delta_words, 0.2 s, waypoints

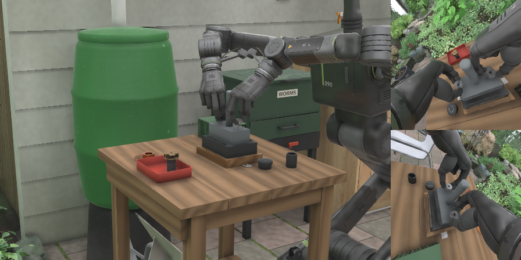R 82 393 1650, 14 99 -2, -9 0 -100, 18, tips 15 30 125, 24 62 126, 6 64 126, -10 43 56, -22 42 51. L 130 385 1565, -11 98 14, 82 1 57, 18, tips 16 -29 124, 23 -63 125, 6 -62 125, -10 -43 56, -22 -42 51. Base. Camera 519, 0 26 97, 100 -1 0

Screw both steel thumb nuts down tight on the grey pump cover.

R right 0 close 15t501509498i500495499m500495498r500500500l501499501 L right 0 close 15t501489497i499506498m500505498r500500500l501501500 B500500500
